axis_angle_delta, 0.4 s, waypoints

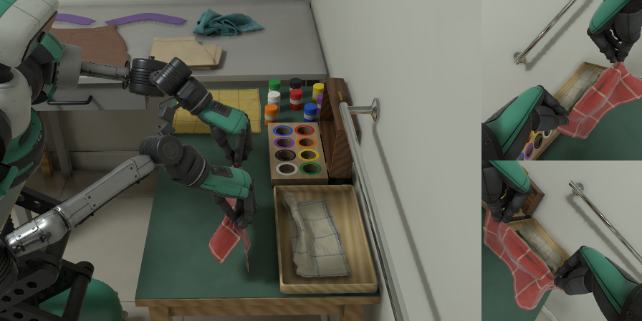R 596 -230 160, 15 0 -99, 96 25 14, 0, tips 16 39 125, 22 50 126, 4 47 125, -12 47 121, -27 49 110. L 591 -50 160, 15 0 -99, -95 27 -15, 0, tips 14 -40 126, 19 -52 126, 4 -50 127, -13 -47 121, -28 -49 109. Base. Camera 614 -1098 898, -1 82 -58, 100 0 -2

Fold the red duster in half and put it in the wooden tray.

right position: 3.9 0.3 0.9; rotation: -0.07 -1.00 0.00 4.7; thumb: 0.2 2.5 -1.1; index: -0.2 -1.4 -0.6; middle: 0.1 -0.6 -0.3; ring: 0.0 0.1 0.0; little: 0.0 0.0 0.0
left position: 3.8 0.4 0.9; rotation: -0.01 -1.00 -0.01 4.8; thumb: 0.4 -2.9 -1.1; index: 0.0 1.7 -0.7; middle: 0.1 0.9 -0.5; ring: 0.0 0.0 0.0; little: 0.0 -0.1 0.0
base: 0.0 0.0 0.0
